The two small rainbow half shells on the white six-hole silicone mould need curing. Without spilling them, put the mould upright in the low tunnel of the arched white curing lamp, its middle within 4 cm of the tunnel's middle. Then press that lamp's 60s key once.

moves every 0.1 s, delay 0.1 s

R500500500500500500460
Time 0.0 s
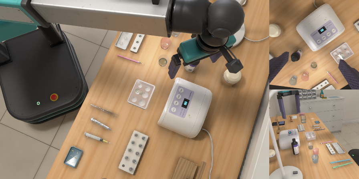C575 R543675313500600500407500463128e519610320

R495504496500498500460
R487509490499495500460
R476518485498491499500
R466527484497486498460
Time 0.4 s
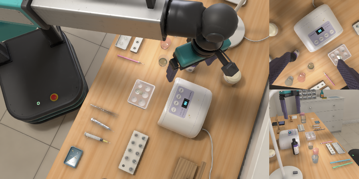C575 R539677311500600499409500459109e516611318

R459534488496483498460
R458537495495482497461
R458537500495482496500
R458537503495482496500
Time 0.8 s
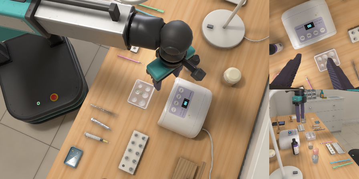C575 R522692307505600494422500438054e498623318

R458537504496482496500
R459537505496482496500
R459537505496482495500
R460537505496482495500
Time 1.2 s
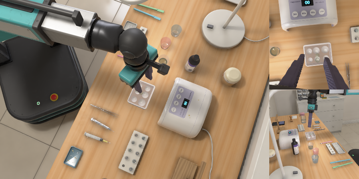C575 R505708309514599490441500419049e474638323

R465532505497484496500
R473524504498488497500
R483515502499493498500
hold
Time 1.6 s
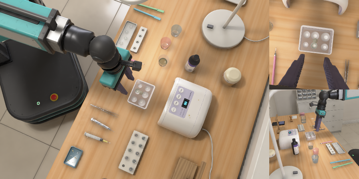C575 R491720311522597490459500409049e454650327

R499501500
hold
hold
R499511500
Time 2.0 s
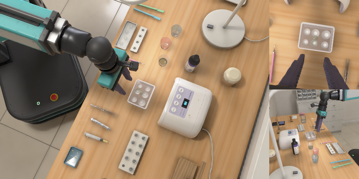C575 R490721312522597490460500408049e451652327

R500521500
R505521499500500498500
R509514497499500497500
R509507495499499497500
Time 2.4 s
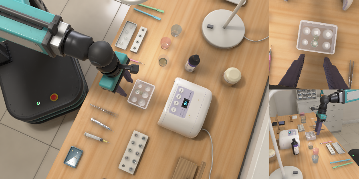C575 R492728311524597490460500408049e451657327

R510502495498498497500
R512501494498497495500
R515501492498495494500
R518500491498494494500
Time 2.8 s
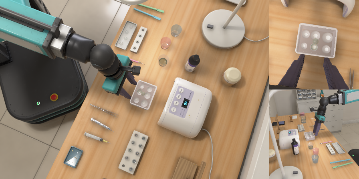C575 R496729309530595488463500407049e452659326

R519500491498495493500
R519501492498495493500
R518501492498496493500
R519500493498497493500
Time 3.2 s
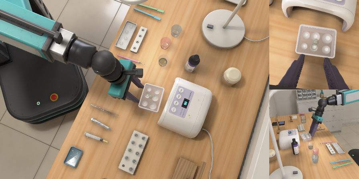C575 R504729305539591488471500404049e453662323

R519500494498498493500
R519500494498498493500
R519500494498499493500
R520501495498500493500
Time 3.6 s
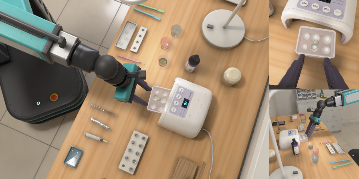C575 R513730302549586487474500403049e455665321

R520500496498500493500
R520500496498501493500
R519500496499501494500
R519500496499502494500
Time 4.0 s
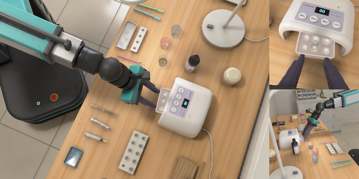C575 R520730300556581484473500404049e457668321

R520500495498503493500
R521500496498504493500
R520500496498505493500
R519501495498505494500
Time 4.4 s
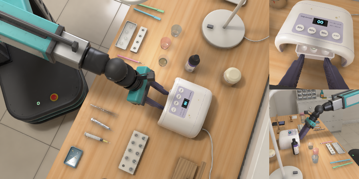C575 R529730299563575479469500405049e461671321

R518502495498505495500
R516503496499505497500
R513504497499505498500
R508502498
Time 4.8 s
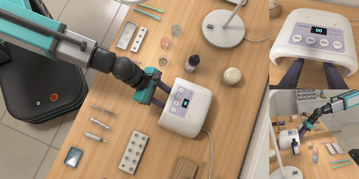C575 R535731297565571473462500408049e466675323

R503501499500501500500
R500500500
hold
hold
R492498503500500500460
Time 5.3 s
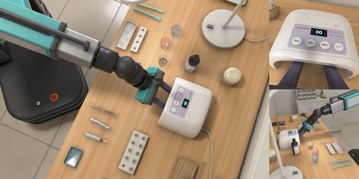C575 R537731296565571472460500408049e468676324

R484495507500500501460
R474487512501500503460
R470478515502500505500
R476467513503500507463
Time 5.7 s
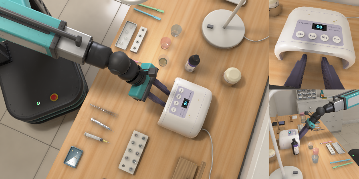C575 R529728300563572472460500408026e463673326

R488459509504500509500
R505457503504500510500
R519461497504500510500
R531478491504500508500
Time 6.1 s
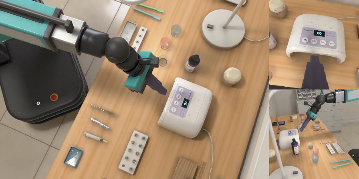C575 R526711303553581476460500408000e463655328

R537494487503500506500
R532503489502500504500
R521503493501500503500
R509502497
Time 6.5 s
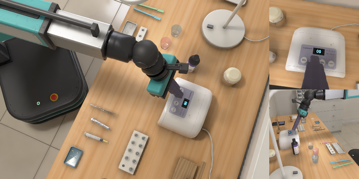C575 R539708299546586480460500408000e482647321

hold
R500500500
hold
hold
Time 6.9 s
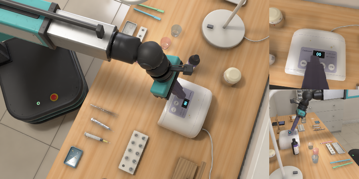C575 R541709298545587480460500408000e485647320

R501506500
R500511500
R500512500
R500509500
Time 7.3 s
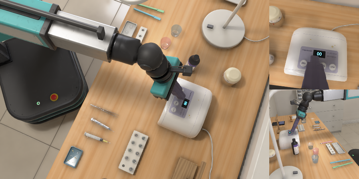C575 R541711298546587480460500408000e485649320

R500505500
hold
hold
R500494500
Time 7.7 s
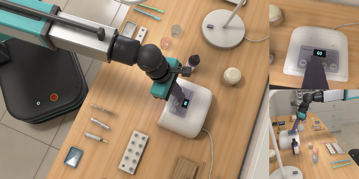C575 R541713298546587480460500408000e485651320

R499485500500500500540
R493473499500500500540
R486465499500500500540
R479463499500500500540
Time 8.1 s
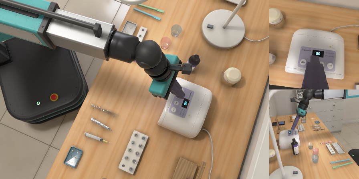C575 R539705298546587480460500408000e484646320

R474466500500500500540
R476475501500500500540
R482484501500500500540
R491492500500500500540
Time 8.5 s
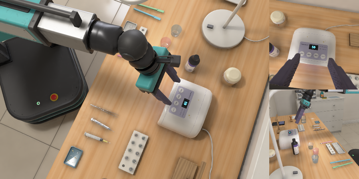C575 R529692299546586480460500408081e474635321

R497497499500500500537
hold
hold
hold
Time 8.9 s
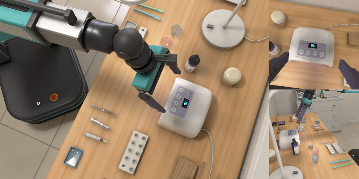C575 R528691298546586480460500408127e472633321

hold
hold
hold
hold
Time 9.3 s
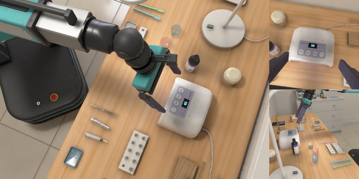C575 R528691298546586480460500408127e472633321

hold
hold
hold
hold
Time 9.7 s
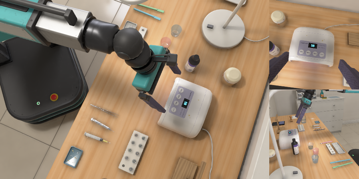C575 R528691298546586480460500408127e472633321

hold
hold
hold
hold
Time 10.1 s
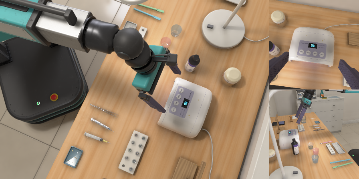C575 R528691298546586480460500408127e472633321

done
